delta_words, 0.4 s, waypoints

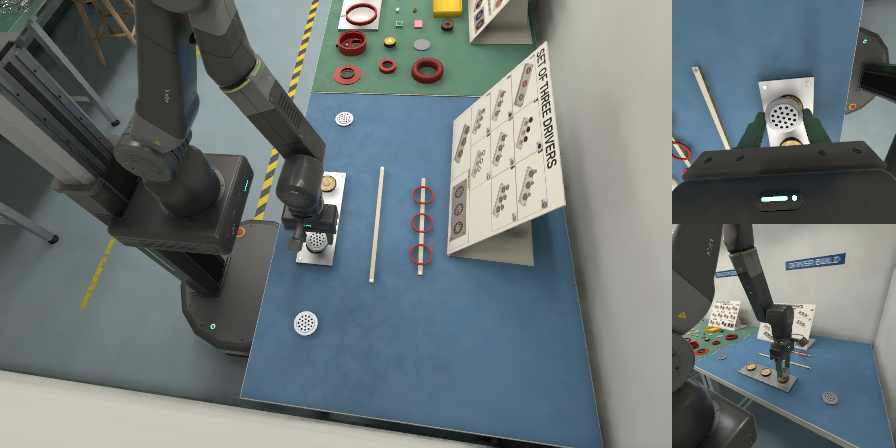R -116 779 386, 0 100 0, -99 0 14, 53. Base. Camera 840, -8 88 47, 100 9 0

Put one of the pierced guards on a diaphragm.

R left 6 down 7 away 3 tipaway 0 close 5 B500500500
